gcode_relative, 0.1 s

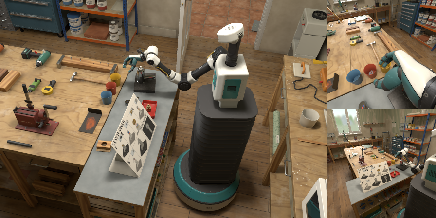R 637 -267 221, 52 40 -75, 62 -79 0, 49, tips 15 16 124, 24 80 125, 6 80 125, -10 40 66, -22 39 59. Base. Camera 439 1469 1607, -3 -70 -72, -100 1 2

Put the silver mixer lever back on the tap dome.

G91 G1 X0.5 Y15.8 Z-17.2 A-0.1 B0.2 C3.5 S53.2
